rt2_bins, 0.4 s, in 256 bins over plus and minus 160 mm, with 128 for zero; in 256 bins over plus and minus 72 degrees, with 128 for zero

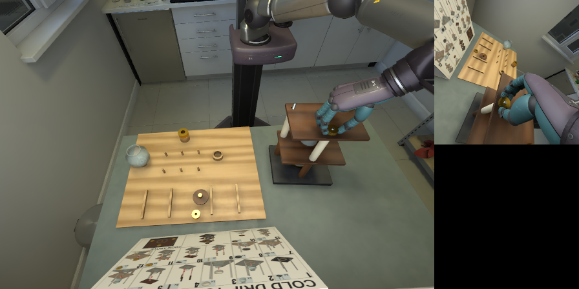R 662 89 279, 0 0 -100, -27 -96 0, 19, tips 14 30 124, 24 63 125, 6 65 126, -10 43 56, -22 42 51. Base. Camera 957 -191 662, -58 -2 -82, 5 100 -5

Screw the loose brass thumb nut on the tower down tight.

0 128 127 129 128 128 148 196 123 112 133 129 137 130 128 137 131 128 128 128 128 128 128 128 128 128
